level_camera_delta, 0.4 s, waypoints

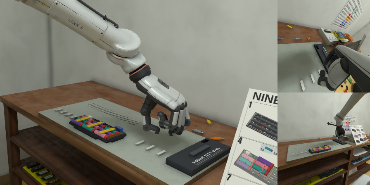R 93 364 815, -2 100 1, 99 2 -15, 11, tips 25 43 155, 25 90 157, 9 61 105, -14 57 94, -30 55 84. Base. Camera 437, 1 28 96, 100 -5 0

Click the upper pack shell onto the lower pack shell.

R597499477498563499500t500500500i500499500m500500500r500500500l500500500
